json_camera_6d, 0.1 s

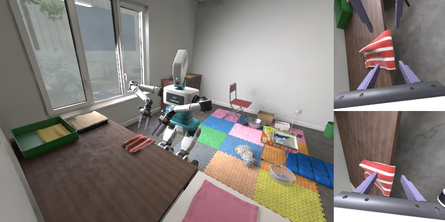R -218 156 1254, -18 95 -26, 46 32 83, 85. L -100 197 1173, -59 80 2, 46 32 83, 70. Base. Camera 1478, 3 -91 -41
{"right": {"position": [-0.218, 0.156, 1.254], "rotation": [-0.868, -0.031, 0.496, 0.462, 0.316, 0.829], "gripper": 0.085}, "left": {"position": [-0.100, 0.197, 1.173], "rotation": [-0.662, -0.501, 0.557, 0.456, 0.320, 0.830], "gripper": 0.070}, "base": [0.000, 0.000, 0.000]}

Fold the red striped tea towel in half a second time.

{"right": {"position": [-0.224, 0.178, 1.253], "rotation": [-0.868, -0.031, 0.496, 0.462, 0.317, 0.828], "gripper": 0.099}, "left": {"position": [-0.106, 0.218, 1.173], "rotation": [-0.661, -0.502, 0.558, 0.456, 0.321, 0.830], "gripper": 0.094}, "base": [0.000, 0.000, 0.000]}
